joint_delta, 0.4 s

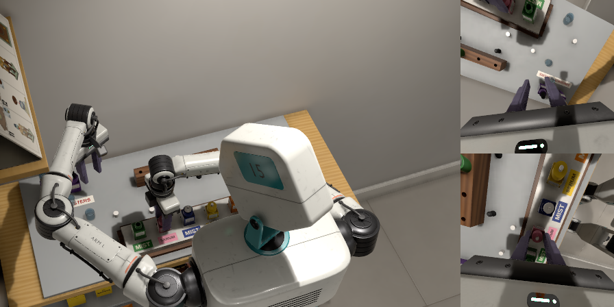R joints 80 -14 -86 70 -101 92 164, 400 146 79, 0 0 -100, -99 -16 0, 36. L joints 99 42 -99 70 -83 90 -122, 568 311 159, 0 0 -100, -50 87 0, 41. Torso joints 355. Base. Camera -544 404 1728, 54 -26 -80, -35 -94 7

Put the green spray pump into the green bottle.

R538526534531530538502500 B500500500
